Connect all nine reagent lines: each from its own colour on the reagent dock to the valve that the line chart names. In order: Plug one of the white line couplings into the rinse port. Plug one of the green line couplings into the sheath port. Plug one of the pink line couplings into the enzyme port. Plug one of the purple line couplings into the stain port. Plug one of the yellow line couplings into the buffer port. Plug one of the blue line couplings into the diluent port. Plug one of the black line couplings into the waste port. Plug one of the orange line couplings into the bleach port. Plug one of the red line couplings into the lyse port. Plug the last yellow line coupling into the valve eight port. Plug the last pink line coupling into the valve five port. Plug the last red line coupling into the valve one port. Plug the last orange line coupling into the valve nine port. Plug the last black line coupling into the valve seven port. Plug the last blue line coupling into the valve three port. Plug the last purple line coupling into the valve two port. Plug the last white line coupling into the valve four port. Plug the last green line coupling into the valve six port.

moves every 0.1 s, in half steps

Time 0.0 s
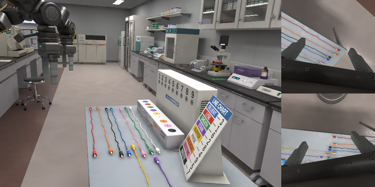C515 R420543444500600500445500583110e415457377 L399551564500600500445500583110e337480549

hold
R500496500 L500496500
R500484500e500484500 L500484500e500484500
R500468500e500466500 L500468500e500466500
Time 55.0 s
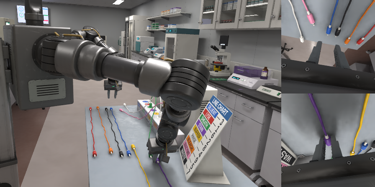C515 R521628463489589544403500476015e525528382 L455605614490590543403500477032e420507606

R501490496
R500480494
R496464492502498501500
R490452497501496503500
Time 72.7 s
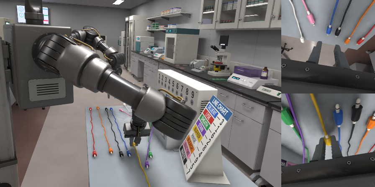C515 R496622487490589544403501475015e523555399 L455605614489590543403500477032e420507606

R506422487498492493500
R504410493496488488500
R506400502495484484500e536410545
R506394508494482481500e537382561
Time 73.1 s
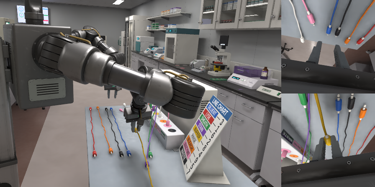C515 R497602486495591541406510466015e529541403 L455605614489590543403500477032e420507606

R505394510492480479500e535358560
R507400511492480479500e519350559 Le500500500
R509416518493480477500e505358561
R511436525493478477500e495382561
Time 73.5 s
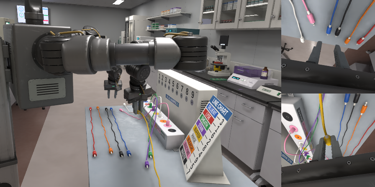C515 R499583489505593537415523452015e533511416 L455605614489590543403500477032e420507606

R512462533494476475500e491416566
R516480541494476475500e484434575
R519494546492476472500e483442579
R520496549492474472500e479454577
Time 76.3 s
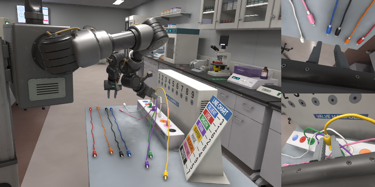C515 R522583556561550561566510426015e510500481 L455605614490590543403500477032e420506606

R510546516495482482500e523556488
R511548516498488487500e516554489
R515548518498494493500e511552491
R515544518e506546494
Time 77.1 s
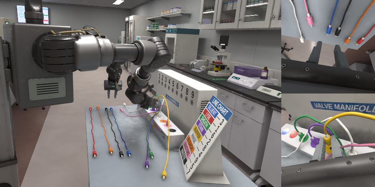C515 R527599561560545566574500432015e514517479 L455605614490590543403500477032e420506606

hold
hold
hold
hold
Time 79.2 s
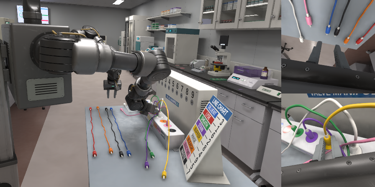C515 R527608562561545565573500432015e516530475 L454604614490589544403500477032e420507606

R500520500494498504500
R500512500
R502504501497498503500
R502498501499498502500
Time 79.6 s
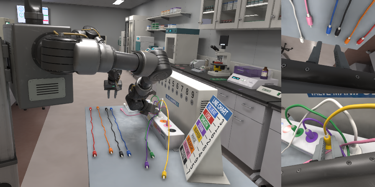C515 R527608562561545565573500432015e516530475 L455605614490590543403500477032e420507606

R502494501
R502494501500500500500
hold
hold
R498498499500500500500
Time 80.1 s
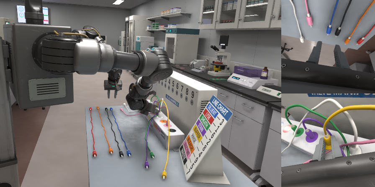C515 R527608562560546565574500432015e516529474 L455605614490590543403500477032e420506606

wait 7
R498498499500500500517
hold
hold
R499500497
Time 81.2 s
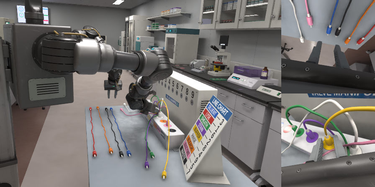C515 R527607562560546565574500432032e516529474 L455605614490590543403500477032e420506606

hold
hold
hold
hold
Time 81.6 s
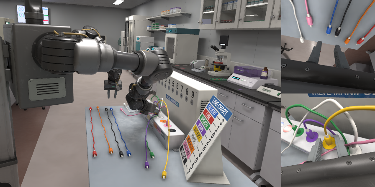C515 R527607562560546565574500432032e516529474 L455605614490590543403500477032e420506606

hold
L500502500500500500496
L499514502
L501530504
L499554508502498501500
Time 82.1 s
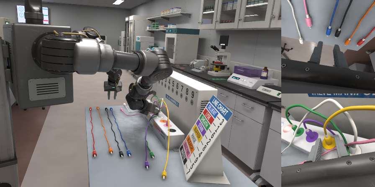C515 R527607561560546565574500432032e516529474 L455607615489590543403500477028e420509606

L498572514
L497574516
L497562516
L496546513501500498500
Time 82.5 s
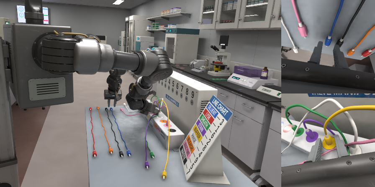C515 R527607562560546565574500432032e516529474 L454622618488589544403499476028e422520605

L496532511
L499520510
L498514506
hold
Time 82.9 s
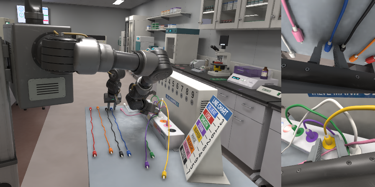C515 R527607561560546565574500432032e516529474 L454628620489589544403500475028e421523606

hold
L502498501500500500472
hold
L501500498
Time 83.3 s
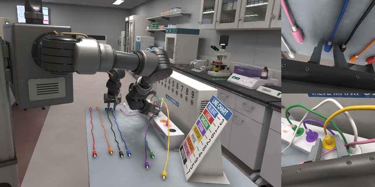C515 R527607561560546565574500432032e516529474 L454628621489589544403500475025e421523606

hold
hold
L500500500
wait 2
L501492496
L502482492
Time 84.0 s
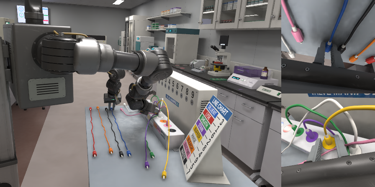C515 R527607562560546565574500432032e516529474 L454627620489589544403500476015e421523606

L504466487498498499500
L507456484497496497500
L514454482492494493500
L519460481485492487500
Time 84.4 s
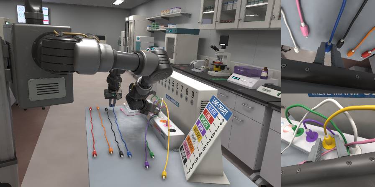C515 R527607561560546565574500432032e516529474 L456619617491591541404502473015e420517607

L523468482480488483500
L528476486477486480500
L533480488476484477500
L533482488476484477500
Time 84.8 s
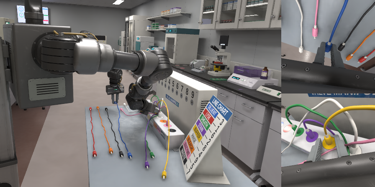C515 R526607562560546565574500432032e516529474 L461613614501597526408511463015e413513611

L536482487476484477500
L538482487474484477500
L539484490474484477500
L539482492474484477500
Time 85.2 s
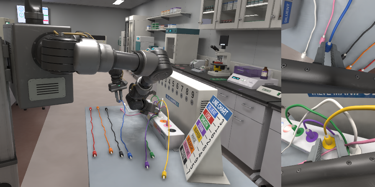C515 R527607561560546565574500432032e516529474 L469610611515599508416517449015e405514615

L540480492476484475500
L540478494476484477500
L541478497476484477500
L542476499476484477500
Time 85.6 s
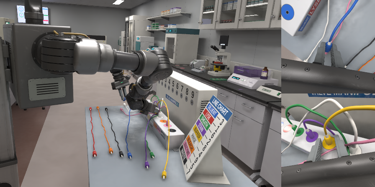C515 R527607561560546565574500432032e516529474 L478605610531595494426520436015e399517618

L542476499476484477500
L542476501476484477500
L541474503476484475500
L540474507476484475500
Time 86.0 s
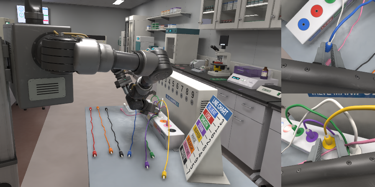C515 R527607561560546565574500432032e516529474 L486601610546587483436519426015e394521619

L541472511474484477500
L540472513474484477500
L539472517476484475500
L538472519476484475500
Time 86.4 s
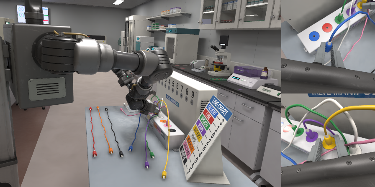C515 R527607561560546565574500432032e516529474 L495594613564572474450514415015e391527620

L537474521475484475500
L537478523476484477500
L534486524478484478500
L533492521479486481500
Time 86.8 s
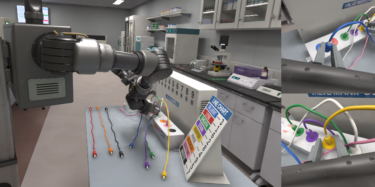C515 R527607561560546565574500432032e516529474 L503589618578555471462505408015e390534619

L531508514484490484500
L531524508489492488500
L528536499494496494500
L525538494
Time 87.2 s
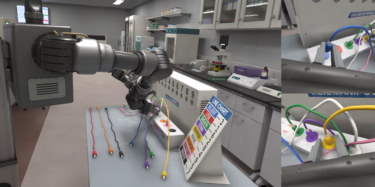C515 R527607561560546565574500432032e516529474 L510594620584546471467500405015e394542616

L518530495
L509520497
R500500500 L503510497
hold
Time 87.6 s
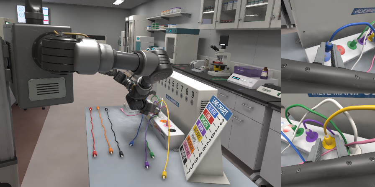C515 R527607561560546565574500432032e516529474 L512599619584545471467500405015e398544614

hold
hold
L502508501
L500518500
L500528500501498498500
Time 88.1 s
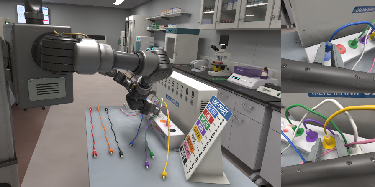C515 R527607562560546565574500432032e516529474 L512600619584545471467500405015e398545614

L500532500
L501530498500500500500
L500526500501500503500
L500534500502500507500
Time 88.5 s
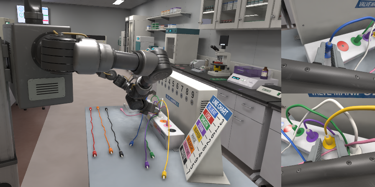C515 R526607561560546565574499432032e516529474 L512605619585545471468500405015e399549612

L500542500501500509500
L500542500501500509500
L500544500503498509500
L500540500
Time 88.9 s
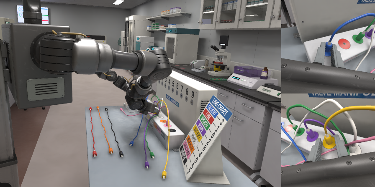C515 R526607561560546565574500432032e516529475 L512607619584546472468501405015e401550611

hold
L500540500501500511500
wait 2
L500530500499500508500
L500520500500500506500
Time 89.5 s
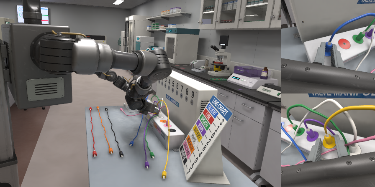C515 R526607561560546565574500432032e516529474 L512607619585546472468501405015e401550611

L500510500499500504500
L503502499499500502500
L503496499
L503492499498500499500
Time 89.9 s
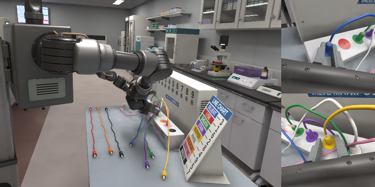C515 R527607562560546565574499432032e516529474 L512607619584546472468500405015e400549612

hold
hold
hold
L499498497500500500500
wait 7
L499498497500500500517
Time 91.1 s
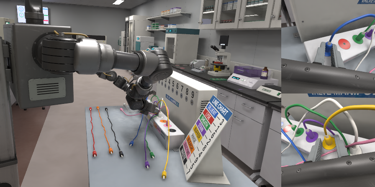C515 R527608562560546565574500432032e516529474 L512607619584546472468500405015e400549612

hold
hold
hold
hold
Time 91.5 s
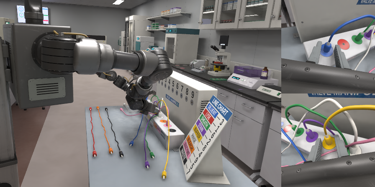C515 R527607561560546565574500432032e516529474 L512607619584546472468500405032e400549612

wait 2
L500500500
hold
R501498498 L500498500
R496492492501500498500 L493492502501500498500
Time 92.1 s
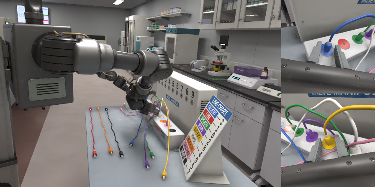C515 R527607561560546565574500432032e516529474 L512607619584546472468500405032e400549612

R488484486 L483484507
R475478473 L469478511
R464474461499500504500 L458474514501500503500
R460474455493500508500 L446474516502500507500
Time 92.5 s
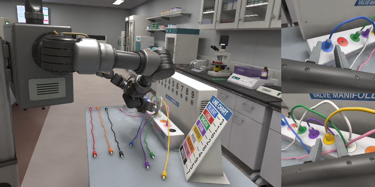C515 R522603556560547565574500433032e519528470 L506603622584546472468500405032e392546615

R455474456487500513500 L444472517504500514500
R461476460480500517500 L448476517508502521500
R466480464476498522500 L453482516510502527500
R467486466476496522500e494496511 L456484513512502529500
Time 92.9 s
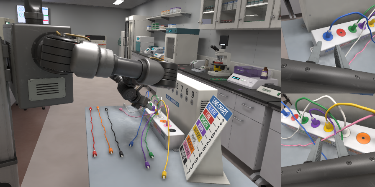C515 R513598547552561559575500433032e522537463 L495598625577559474468501405032e385536620

R465488472476492522500e498456518 L458484512513504530500
R461490479477484520500e503444509 L461484508516510528500
R455492483479478520500e509446499 L463482505519514525500
R455494483481474519500e508462490 L466482500520516523500
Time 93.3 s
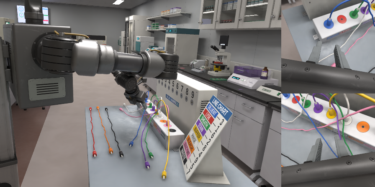C515 R504596543536577553581501442032e523527464 L486595627562575478462505408032e385525622

R458494480480472517500 L469482498520518521500
R461492477480472515500 L470482501521520519500
R464490474482472511500 L468482502521520519500
R469490467480472508500 L468482500522520522500
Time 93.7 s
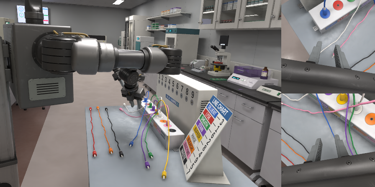C515 R496594538517587547591503460032e524523462 L479591627547587484448512415032e388516621

R473488460479472506500e506456494 L468480500522520522500
R485484451479472501500e504442493 L468480500521520519500
R495480444477472499500e505438485 L466482500521520519500
R507478435476474496500e501430484 L463486498521520519500
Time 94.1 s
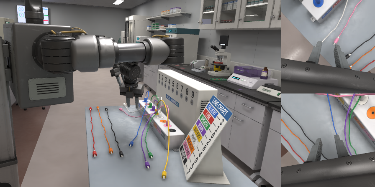C515 R492591528507593535598500479032e525512459 L472587628532594493434517427032e391507620

R514478425474478496500e501434479 L456494494521520519500
R519480416474482496500e501430471 L447504487523520520500
R517490411472484495500e500442475 L439516480522520522500
R510506411470488496500e495456490 L430526477520518521500
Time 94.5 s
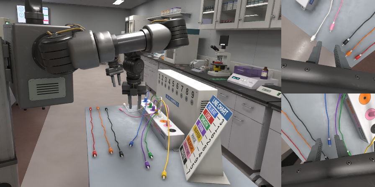C515 R496587510507598517600494495032e526498454 L461588625517598505421517440032e391503619

R501524418467490498500e488468511 L426530476521518519500
R489542429467490498500e485494533 L425532473521520519500
R480554439465490499500e484520549 L422532475521520519500
R471560446464488501500e477528564 L425532473521520519500
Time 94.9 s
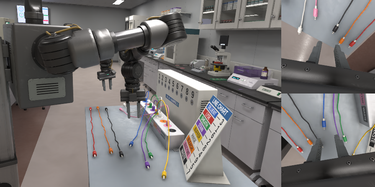C515 R494595494508600494600493504032e523496459 L445594620505598519412513455032e388503620

R467562451464486501500e466526577 L425532473520520521500e515494494
R462560454466484500500e462534578 L425530473520520521500e530488491
R461556458468482500500e464550572 L426528474521518519500e535498490
R464552463470484501500e465556562 L435526474520516517500e542504488
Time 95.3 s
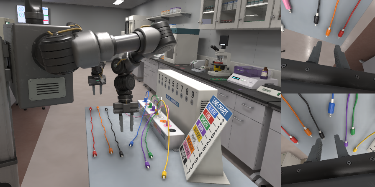C515 R486608484510595470598496517032e516504475 L429601614495594534405506470032e392502619

R470546469474486502500e469552551 L448522479516514516500e547496486
R480530479483490501500e476536534 L465514486509510511500e538496485
R485518487491494501500e486524518 L478508491506506506500
R494508494496498501500e493510508
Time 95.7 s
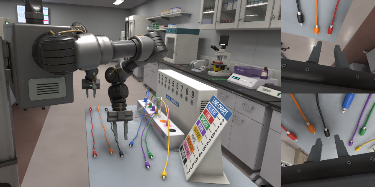C515 R481615479511590458597500525032e511513483 L420604611491590543402501478032e400502616

hold
hold
hold
R499510496 L500500500
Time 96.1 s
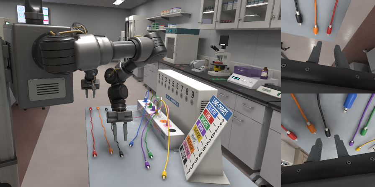C515 R481616479511590457597500525032e510513483 L420604611491590543402500478032e400502616

R501522490
R502534482498502499500
R505542478
R505542478
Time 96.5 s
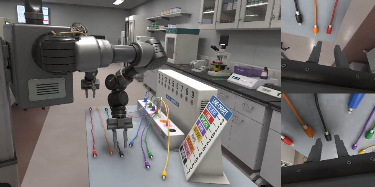C515 R482624475511589456597500524032e511519482 L420604611491590543402500478032e400502616

R504534482
R502524488
R501514492
hold
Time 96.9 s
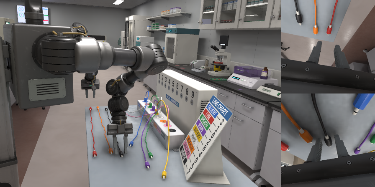C515 R482628473511589456597500525032e512524481 L420604611491590543402500478032e400502616

hold
R500500500500500500468
hold
hold
hold
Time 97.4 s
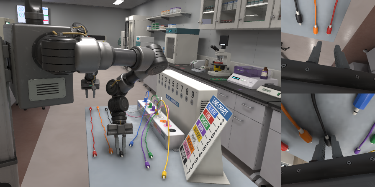C515 R482628473511589456597500525016e512525481 L420604611491590543402500478032e400502616

hold
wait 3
R499492502
R498482506
R500466513502502501500
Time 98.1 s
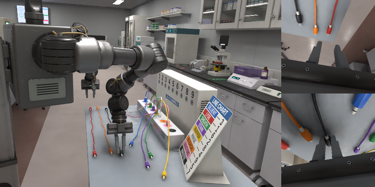C515 R482626474511589456597500525015e512523481 L420604611491590543402500478032e400502616

R503456518504504499500
R508452520511506497500
R517452520516508495500
R527458519523512493500
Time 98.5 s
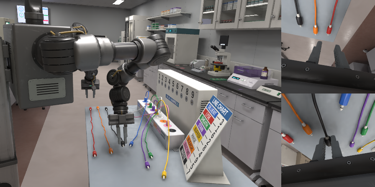C515 R483618477511592461598497521015e514513478 L420605611491590543402500478032e400502616

R534464519530514493500
R539466517532516493500e532454441
R539468517532516492500
R539468517534516492500
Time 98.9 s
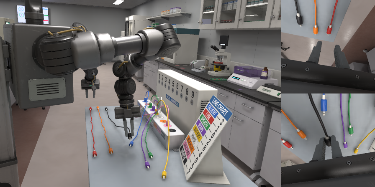C515 R492609482514598483599487507015e521504467 L420604611491590543402500478032e400502616

R539466517534516492500
R541466517532516492500
R541466517532516492500
R541466517532516492500
